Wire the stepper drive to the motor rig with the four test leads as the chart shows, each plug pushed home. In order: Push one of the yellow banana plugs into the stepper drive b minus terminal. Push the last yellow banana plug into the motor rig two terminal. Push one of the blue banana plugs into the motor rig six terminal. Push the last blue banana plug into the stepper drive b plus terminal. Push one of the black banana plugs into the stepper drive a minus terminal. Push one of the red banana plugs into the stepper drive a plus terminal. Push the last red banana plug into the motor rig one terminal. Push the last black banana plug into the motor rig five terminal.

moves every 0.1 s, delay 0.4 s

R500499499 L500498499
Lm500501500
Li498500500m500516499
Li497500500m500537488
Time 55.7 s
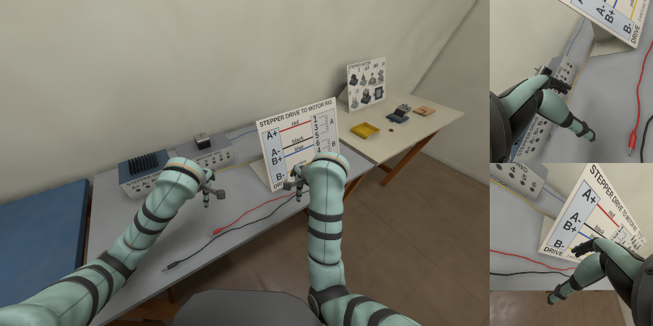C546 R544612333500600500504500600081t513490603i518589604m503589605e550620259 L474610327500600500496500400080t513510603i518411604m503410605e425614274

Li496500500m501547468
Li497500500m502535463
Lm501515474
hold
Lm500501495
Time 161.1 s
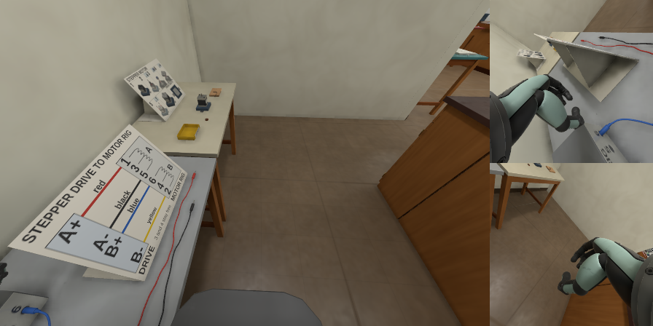C546 R616565280500600500504500600014t514521591i514558592m505537562e632559196 L375604262500600501484501401009t515476591i515445592m505463562e399589180

B485477562
B487478558
B489482548
B492488534
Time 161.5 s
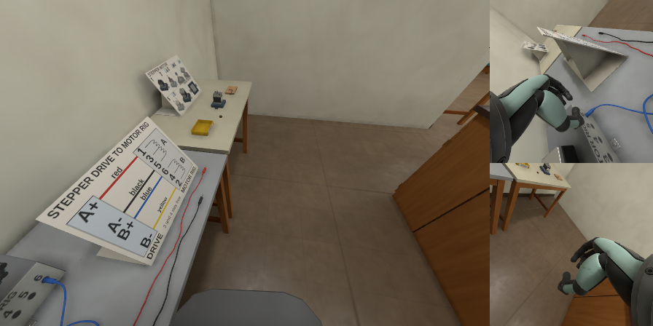C546 R617565280500600500504500600014t514521591i514558592m505537562e633559195 L376605262500600500484500401009t515476591i515445592m505463562e400589179

B496494517
B498499508
B498501511
B496502521
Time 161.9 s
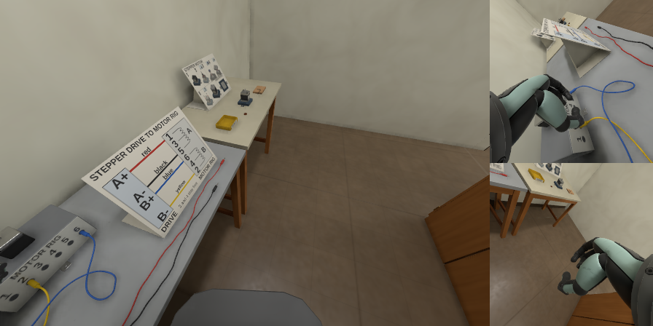C545 R616566280500600500504500600014t514521591i514558592m505537562e631559197 L375604263499600501484501401009t515476591i515445592m505463562e398589181

B494503531
B492503541
B490504550
B488505558
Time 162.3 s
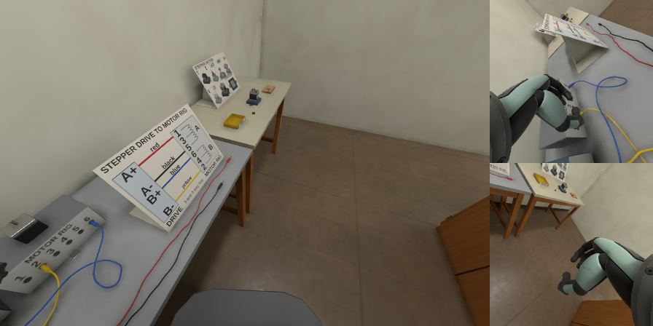C546 R616565280500600500504500600014t514521591i514558592m505537562e631558196 L375604262500600501484500401009t515476591i515445592m505463562e399589180

B487505564
B486505570
B485505574
B485505577
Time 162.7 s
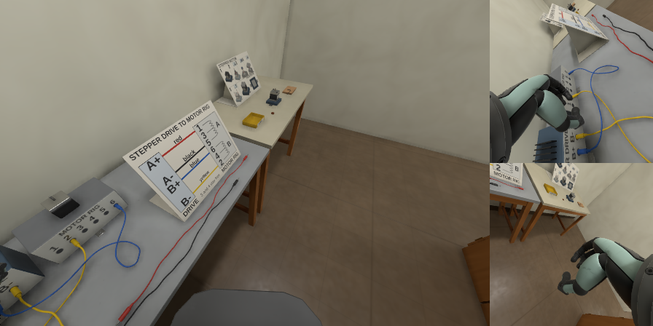C546 R616565280500600500504500600014t514521591i514558592m505537562e631559196 L375604262499600501484501401009t515476591i515445592m505463562e399589180

B485506578
L501499501 B484506579
B484505578
B485505576
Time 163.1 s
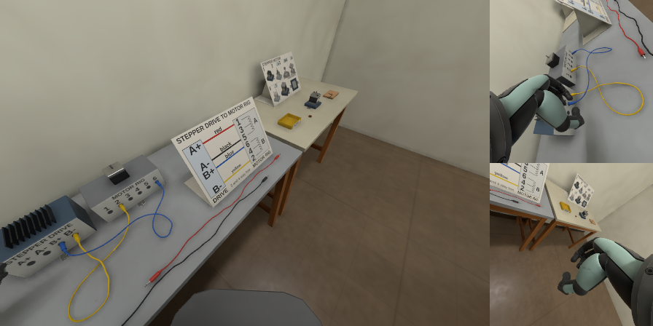C546 R616565280500600500504500600014t514521591i514558592m505537562e632559196 L375604262500600501484501401009t515476591i515445592m505463562e399589180

B486505572
B487505566
B488505560
B489504553
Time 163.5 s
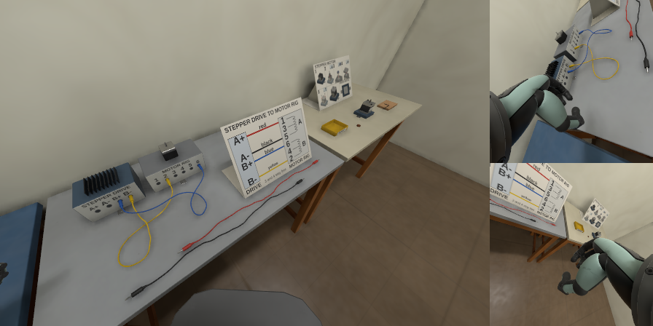C546 R616565280500600500504500600014t514521591i514558592m505537562e632559196 L376605262500600501484501401009t515476591i515445592m505463562e399589180

B491503545
B493503536
B495502527
B497501516
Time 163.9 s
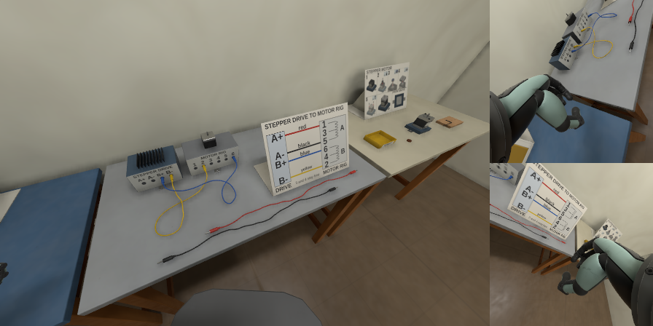C546 R616565280500600500504500600014t514521591i514558592m505537562e632559196 L375604262500600501484501401009t515476591i515445592m505463562e399589180

B499501507
B502503511
B506506525
B509509541
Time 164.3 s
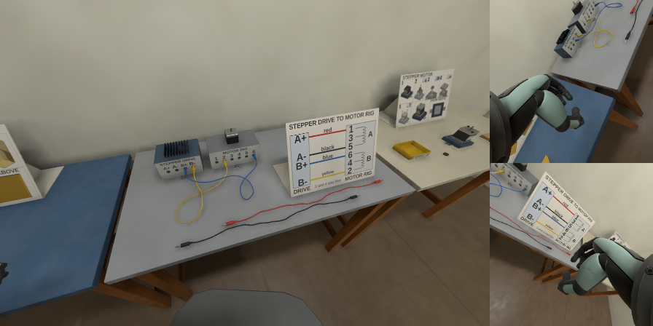C546 R616565280500600500504500600014t514521591i514558592m505537562e632559196 L376604262500600501484501401009t515476591i515445592m505463562e399589181

B512513554
B514515562
B514514563
B512513557
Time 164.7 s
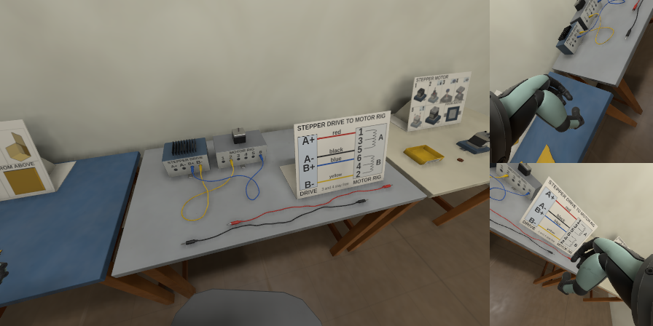C545 R616566280500600501504499600014t514521591i514558592m505537562e631559197 L375604263499600501484501401009t515476591i515445592m505463562e398589181

B510511546
B507507531
B503503513
hold
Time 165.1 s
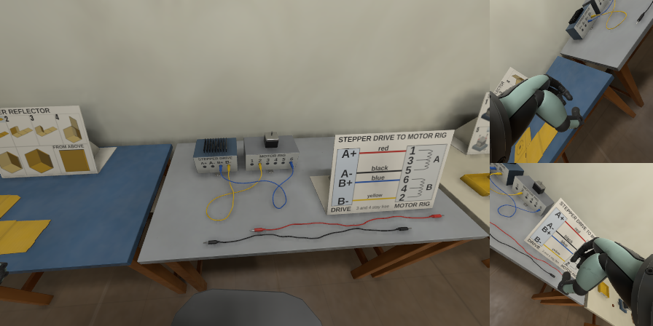C546 R616565280500600500504500600014t514521591i514558592m505537562e632558195 L376604262500600501484500401009t515476591i515445592m505463562e399589180

hold
hold
hold
hold
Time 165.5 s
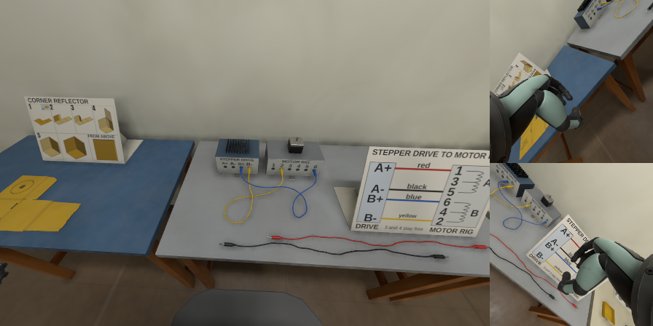C546 R617565280500600500505500600014t514521591i514558592m505537562e632559195 L376605262500600501484501401009t515476591i515445592m505463562e400589180

hold
Re502512508
Re503522516
Re503526519
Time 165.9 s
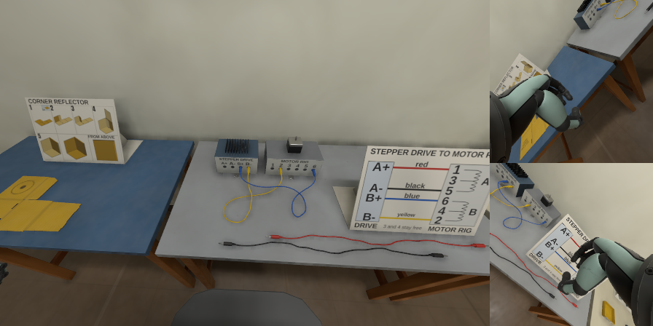C546 R616565280500600500504500600014t514521591i514558592m505537562e631559196 L375604262499600501484501401009t515476591i515445592m505463562e399589181

Re502523520
Re501522521
Re500516518
hold
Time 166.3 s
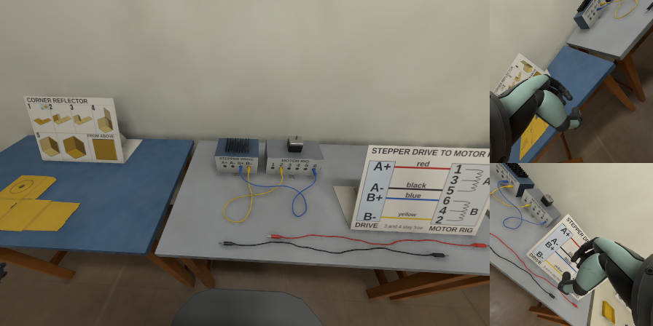C546 R616565280500600500505500600014t514521591i514558592m505537562e632563199 L375604262500600501484501401009t515476591i515445592m505463562e399589180

hold
R497501503500499500500 L507500510500502500500
R494503506501498500500 L516501521500503500500t500501500i500499500
R491505509501497500500 L524503531500505500500
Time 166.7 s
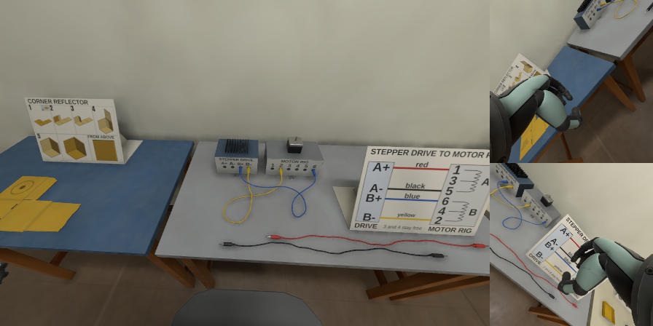C546 R616566280500600500504500600014t514521591i514558592m505537562e632573208 L375605262500600501484501401009t515476591i515445592m505463562e399589180

R489506511501496501500 L530504538500506500500t500502500i500498500e482507527
R486508514501496501500 L533504542500507499500e480509533
R484509515501495501500 L533504543500507499500i500498500e479508537
R483510515502495501500 L533503543500507500500e480506541
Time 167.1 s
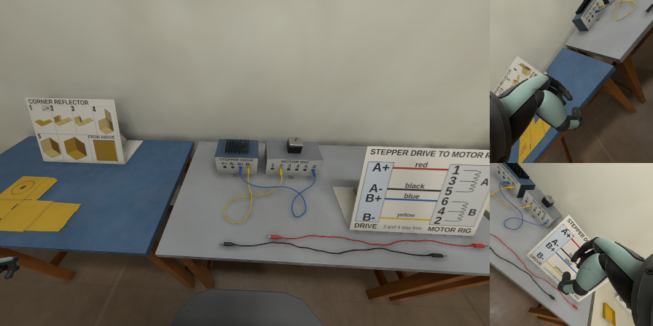C546 R615567281500600501503499600014t514521591i514558592m505537562e633574209 L379605267499600501481500402009t515476591i514445592m505463562e397590183

R482510516502494501500 L534503542501507500500t500502500e483506545
R483510516502494501500 L534503542501507499500e485506547
R483511515502495501500 L534504542501507499500e488505550
R482511515503494501500 L534504542501507500500e493505552
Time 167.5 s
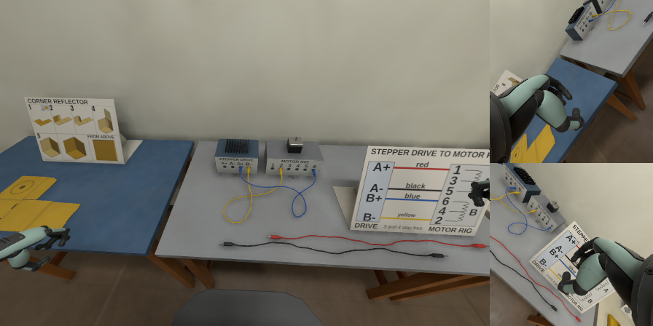C546 R609570286499600502496498600014t514521591i514558592m505537562e633576213 L393607284500600500472500404012t515478591i514443592m505463562e388592196

R483510515503494501500 L534503542501507500500e498506554
R483510515502495501500 L534503542500507499500e503506554
R483511515502494501500 L534503542500507499500e508507554
R482510515502494501500 L534503542501508499500e514508552
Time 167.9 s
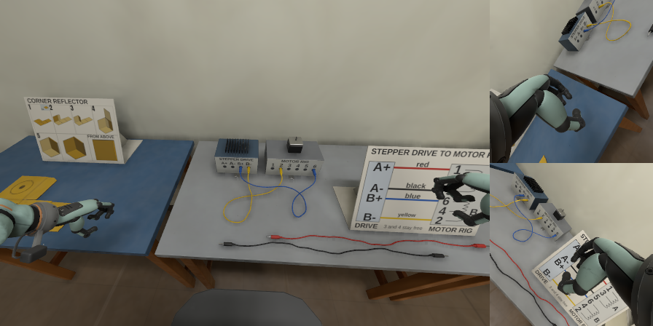C546 R601575293498600505488495599014t514521591i514558592m505537562e632581220 L408609302500600500461500408014t515479591i514442592m505463562e381594217

R482510515502494501500 L534504541501507499500e519509550
R483510514502494501500 L532503538501507499500e521508545
R483511514502495502500 L529503533501506500500e522506538
R482510514503495502500 L525503519
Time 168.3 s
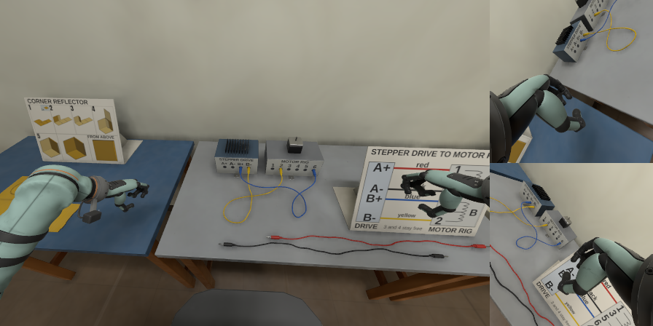C546 R594581300496600507479492597014t514521591i514558592m505537562e630586227 L422612321499600499452499412014t515480591i514442592m505463562e381596241

R482509514503494501500 L521505504501499499500
R482510513502494501500e485517517 L517507493501496499500
R482510513502494501500e484518517 L515507487501495500500
R482510514502494501500e483517516 L515507486501495500500
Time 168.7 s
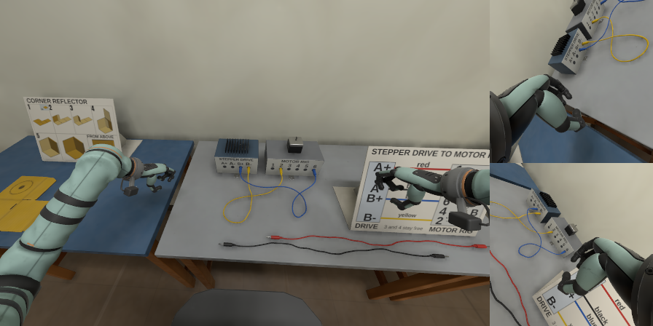C546 R586586307494599509471490595014t514521591i514558592m505537562e626592234 L436614337499600499443499418014t515480591i514442592m505463562e390599261

R482510515502495501500 L515507486500495499500
R483510515503495501500 L515507486500495499500
R483510514503494501500 L515508485500495500500
R482510514502494501500 L514507485500495500500
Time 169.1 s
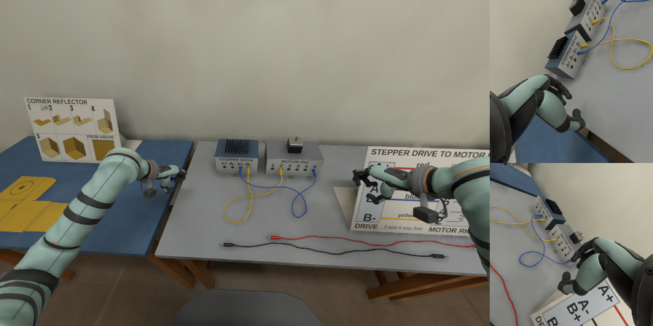C546 R578591314492599511463486592014t514521591i514558592m505537562e620599242 L444617336500600500447499415014t515480591i514442592m505463562e394602262

R482510514502494500500 L514507485500495500500
R482510515502495500500e480512511 L514507485500495500500
R483511515502495501500e478513510 L515507485500495500500
R483510514503494501500 L515507485500495500500
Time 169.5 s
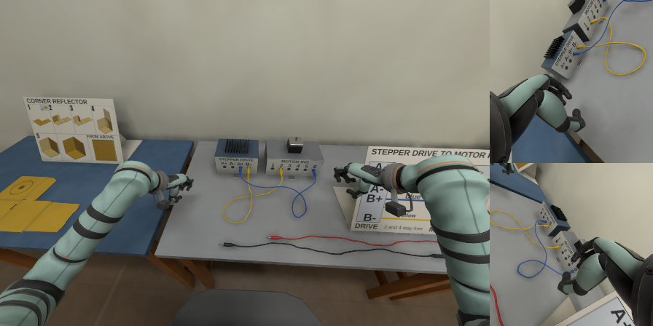C546 R570596321489598514455483588014t514521591i514558592m505537562e613605248 L451621330500600500454500411014t515480591i514442592m505463562e396606259

R482510514503494501500 L515507485500495500500
R482510514502495501500 L515507485500495500500
R483510514502495501500 L515508485500495500500
R483510515502495501500 L515507485500495500500
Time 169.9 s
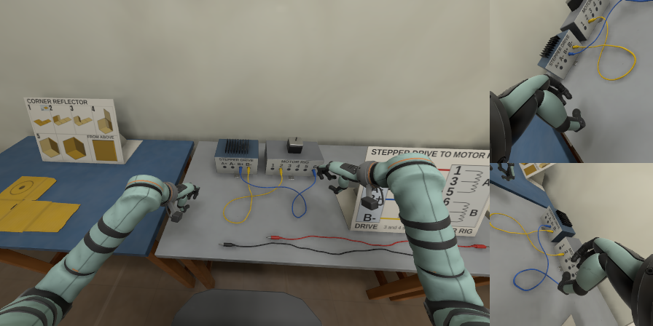C546 R562602328487598515448481583014t514521591i514558592m505537562e604610253 L458625324500600500461500408014t515480591i514442592m505463562e400611255

R482510515502494501500 L515507485500495500500
R483510514503494500500e481505509 L514507485500494500500
R483510514503495501500 L514507486500494500500
R482510515502495501500 L515507485500495500500
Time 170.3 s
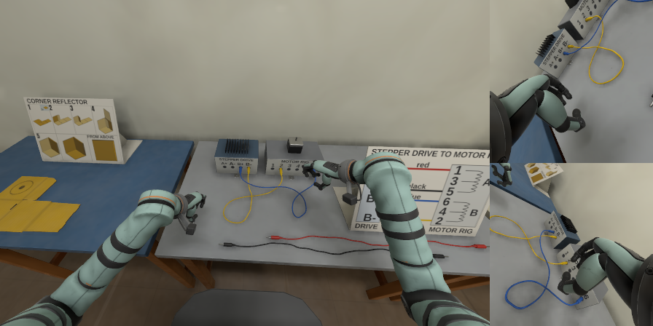C546 R554607335484597516441477578014t514521591i514558592m505537562e597613257 L464629318500600500468500405014t515480591i514442592m505463562e406616252

R482510514502495501500 L515507485500495500500
R484509513502495501500 L515507486500495500500
R486508512502495500500 L514508485500495500500
R488506510502496500500 L514508485500495500500
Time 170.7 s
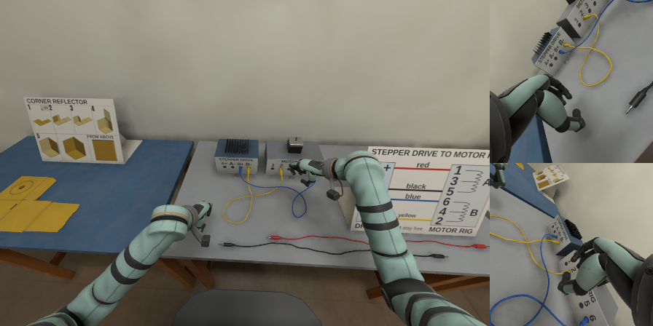C546 R547612341482597518435475572014t514521591i514558592m505537562e590615261 L470632313500600500476500403014t515480591i514442592m505463562e413620247

R490505508502497501500 L514507485500495500500
R493503505 L514506487500495500500
R495501503501499500500 L512506488500496500500
L507503492
